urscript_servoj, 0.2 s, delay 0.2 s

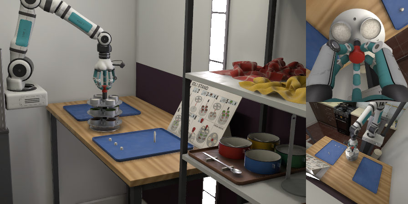R joints 18 4 120 0 56 166, 463 -127 232, 0 0 -100, -100 6 0, 35, tips 0 -25 146, 24 -7 147, 15 21 147, -16 21 147, -24 -9 147. Torso joints 724. Base. Camera -348 -2232 707, 45 86 -24, 89 -46 2
servoj([0.3074, 0.0782, 2.0935, 0.0015, 0.9691, 2.8967])
rq_move(198)
set_thumb([0.000, -0.025, 0.146])
set_index([0.024, -0.007, 0.147])
set_middle([0.015, 0.021, 0.147])
set_ring([-0.016, 0.021, 0.147])
set_little([-0.024, -0.009, 0.147])
set_torso([0.724])
set_base([0.000, 0.000, 0.0000])

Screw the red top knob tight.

servoj([0.3071, 0.0791, 2.0927, -0.0003, 0.9701, 2.7215])
rq_move(186)
set_thumb([0.000, -0.029, 0.146])
set_index([0.028, -0.009, 0.147])
set_middle([0.017, 0.024, 0.146])
set_ring([-0.018, 0.023, 0.147])
set_little([-0.028, -0.010, 0.146])
